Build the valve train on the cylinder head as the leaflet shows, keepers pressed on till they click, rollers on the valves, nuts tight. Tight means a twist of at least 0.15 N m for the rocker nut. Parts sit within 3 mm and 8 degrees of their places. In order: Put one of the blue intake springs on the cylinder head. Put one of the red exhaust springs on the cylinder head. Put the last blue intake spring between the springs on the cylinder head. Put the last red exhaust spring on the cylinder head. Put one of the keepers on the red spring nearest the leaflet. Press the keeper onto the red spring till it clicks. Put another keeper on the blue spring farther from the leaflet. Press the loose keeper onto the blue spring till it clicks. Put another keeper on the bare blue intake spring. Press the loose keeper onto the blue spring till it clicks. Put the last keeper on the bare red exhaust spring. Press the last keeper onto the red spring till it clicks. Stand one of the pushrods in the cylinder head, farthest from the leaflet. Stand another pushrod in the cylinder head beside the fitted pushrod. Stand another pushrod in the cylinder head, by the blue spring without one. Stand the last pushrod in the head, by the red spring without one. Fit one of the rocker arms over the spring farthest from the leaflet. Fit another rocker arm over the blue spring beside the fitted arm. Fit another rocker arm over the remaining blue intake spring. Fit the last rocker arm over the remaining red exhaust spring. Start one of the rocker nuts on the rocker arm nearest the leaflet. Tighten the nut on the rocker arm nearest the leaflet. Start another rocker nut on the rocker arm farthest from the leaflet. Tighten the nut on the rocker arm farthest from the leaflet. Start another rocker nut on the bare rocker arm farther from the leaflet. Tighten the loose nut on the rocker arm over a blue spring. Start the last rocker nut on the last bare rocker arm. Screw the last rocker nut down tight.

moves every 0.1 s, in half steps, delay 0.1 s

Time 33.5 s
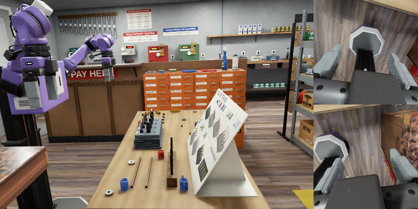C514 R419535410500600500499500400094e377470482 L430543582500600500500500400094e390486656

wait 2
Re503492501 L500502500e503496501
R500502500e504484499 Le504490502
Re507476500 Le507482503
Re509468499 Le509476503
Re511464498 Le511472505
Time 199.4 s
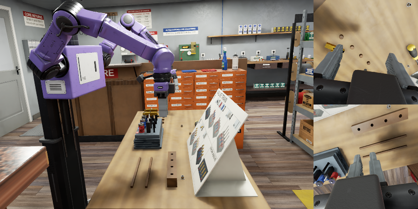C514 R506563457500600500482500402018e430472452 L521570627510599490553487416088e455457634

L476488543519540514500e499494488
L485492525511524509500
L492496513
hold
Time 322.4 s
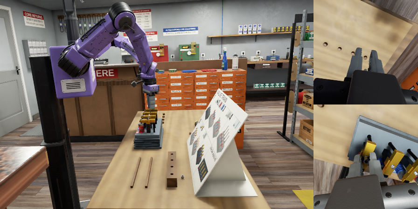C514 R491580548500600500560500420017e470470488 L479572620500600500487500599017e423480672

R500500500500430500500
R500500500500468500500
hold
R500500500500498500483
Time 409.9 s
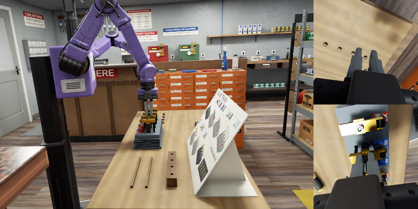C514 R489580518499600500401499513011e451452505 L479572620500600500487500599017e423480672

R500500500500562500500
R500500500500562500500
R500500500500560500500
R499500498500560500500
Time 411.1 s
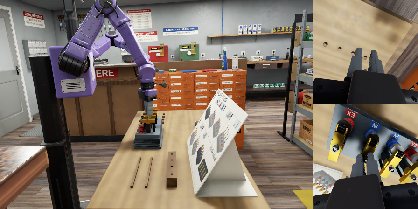C514 R489580518500600500445500584009e448452514 L479572620500600500487500599017e423480672

hold
hold
R500506500
R500512500
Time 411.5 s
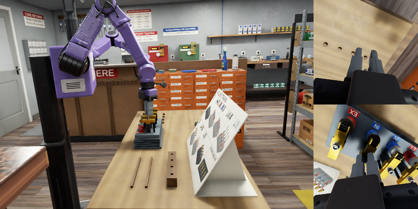C514 R489580518500600500442500581009e448452514 L479571620500600500487500599017e423480672

R500518500
R500522500500502500500
R500522500500514500500
R500522500500526500500
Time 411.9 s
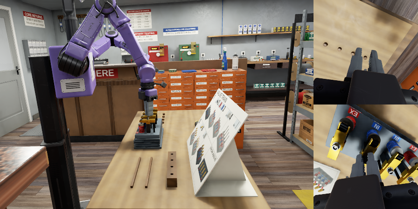C514 R489580518501600500442500582010e449452514 L478571620500600500487500599017e423480672

R500522500500538500500
R500522500499542503500
R500522500499544503500
R500522500499542503500
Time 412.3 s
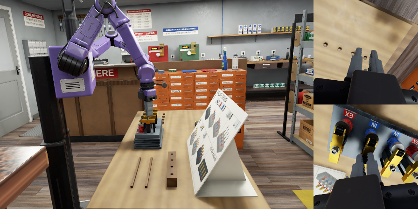C514 R489581518501600500459500591010e448453517 L478571620500600500487500599017e423480672

R500522500501532502500
hold
hold
hold
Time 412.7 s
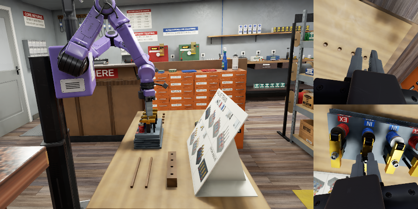C514 R489581518501600500473500596010e448453519 L478571620500600500487500599017e423480672

R499510498
R499500498
R499498498
hold
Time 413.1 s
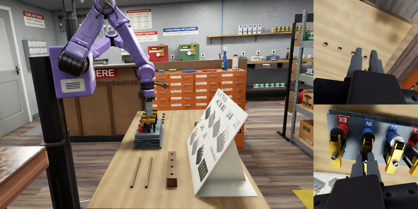C514 R489581518500600500474500597010e447453518 L479572620500600500487500599017e423480672

hold
hold
hold
hold
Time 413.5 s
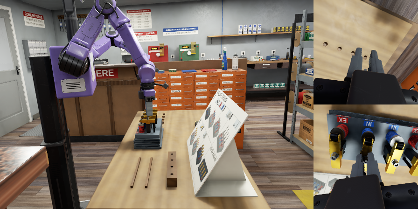C514 R489581518500600500474500597010e447453518 L479571620500600500487500599017e423480672

R499498498500500500510
R499498498500500500507
hold
hold
R501500502
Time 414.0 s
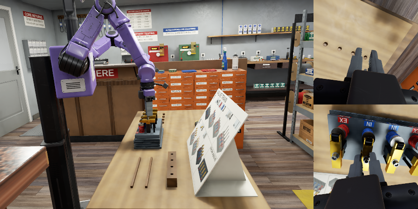C514 R488580518500600501474500597017e447452518 L479571620500600500487500599017e423480672

hold
hold
hold
R499492498
R500478500
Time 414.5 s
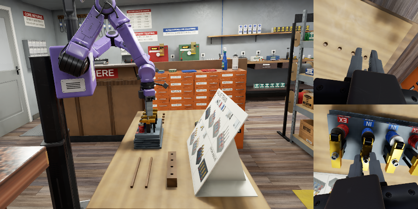C514 R489580518500600500474500597017e447452519 L479571620500600500487500599017e423480672

R499470498500484500500
R498468497500458500500
R497472495500428500500
R496474491500404500500
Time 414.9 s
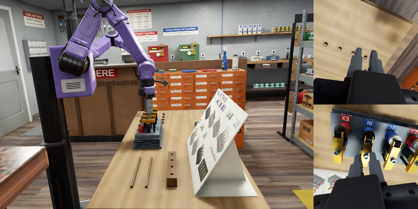C514 R489576518500600500462500593017e443449516 L479571620500600500487500599017e423480672

R498474489500390500500
R497474488500384500500
R496474491500382500500
R496476491500382500500e493488432
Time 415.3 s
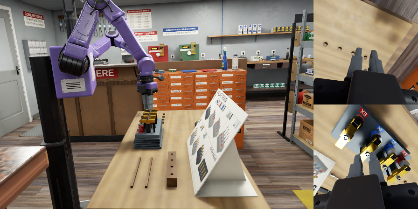C514 R488571516500600500415500553017e441446507 L479571620500600500487500599017e423480672

R496476491500382500500e492490428
R497476488500382500500e493494425
R497476488500384500500e493498425
R498476489500386500500e493502425
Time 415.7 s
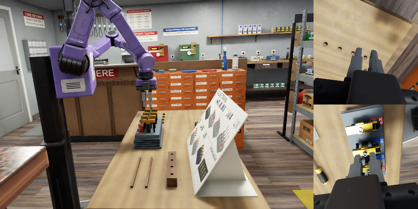C514 R487568515500600501400500496017e440445498 L479571620500600500487500599017e423480672

R497480492500398500500e494504431
R497484492498418501500e496506445
R498490494498446501500e499504462
R499494498500472500500
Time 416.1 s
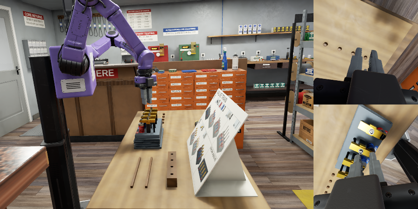C514 R487564513500600500423500436017e439446485 L479571620500600500487500599017e423480672

R500498500
hold
hold
R506498481
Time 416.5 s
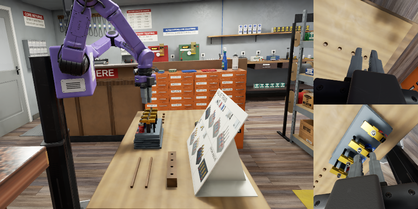C514 R487563513500600500429500430017e439446483 L479571620500600500487500599017e423480672

R516494460499500498540
R531490425499500498540
R544488398500500500539e494514441
R552486380e493520430
